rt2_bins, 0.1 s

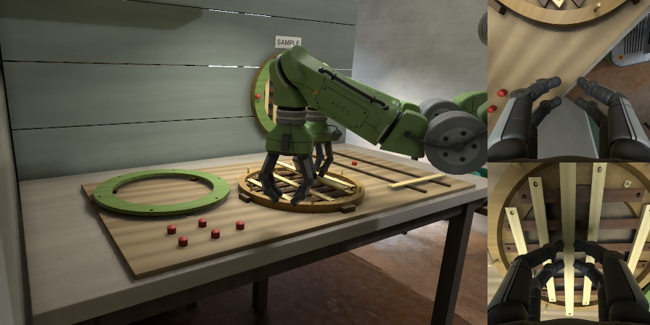R 503 -265 62, 0 0 -100, 81 59 0, 12, tips 18 -14 146, 18 15 146, -18 14 146, -18 -14 146. L 587 4 91, 0 0 -100, -97 25 0, 24, tips 18 20 147, 18 -20 146, -18 -19 146, -18 20 146. Base. Camera 636 739 350, 6 -97 -25, -100 -7 3

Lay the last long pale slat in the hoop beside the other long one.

0 128 128 124 128 128 128 255 128 128 128 128 128 128 128 128 128 128 128 128 128 128 128 128 128 128 207 128 128 128 128 128 128 128 128 128 128 128 128 128 128 128
